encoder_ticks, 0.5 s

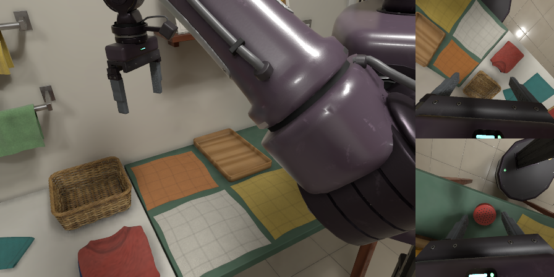R joints -4 109 -99 131 14 -22 92, 26 -397 36, 0 0 -100, 18 98 0, 73. L joints 131 -1 -117 73 -78 47 159, 512 -17 406, 0 0 -100, 0 100 0, 110. Torso joints 802. Base. Camera 102 451 648, 40 -76 -51, -89 -45 -4
1999,3283,924,3544,2207,1796,3100,73,3541,2040,713,2878,1165,2583,3853,110,802,0,0,2048

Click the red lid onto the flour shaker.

2001,3263,928,3527,2203,1792,3105,73,3541,2040,712,2878,1165,2584,3852,110,802,0,0,2048
